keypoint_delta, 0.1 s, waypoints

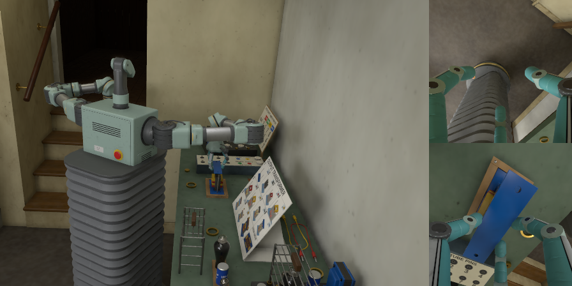R 63 796 1714, 4 100 -1, -100 4 -5, 44, tips 0 -37 147, 21 13 145, -23 14 145. L -549 730 2021, 0 100 1, 45 -1 89, 81, tips 0 48 146, 42 -25 146, -42 -24 147. Base. Camera 1779, 3 36 93, 100 -8 0

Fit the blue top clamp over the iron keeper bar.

R505532504486500500518500502t500515495i499489497m501492498 L500500500499500496503499504t500500500i500500500m500500500 B500500501
